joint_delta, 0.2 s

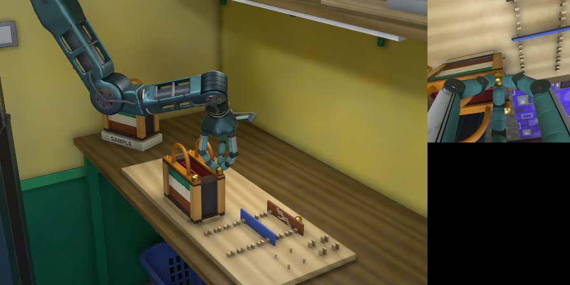R joints 20 23 82 41 -103 98, 500 -82 177, 0 0 -100, -30 -95 0, 12, tips 0 -15 151, 12 7 151, -12 7 151. Torso joints 823. Base. Camera 332 -1420 813, 10 91 -39, 99 -12 -1

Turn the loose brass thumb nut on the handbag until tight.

R496533439496428369488t500507497i491495496m509495496 B500500500
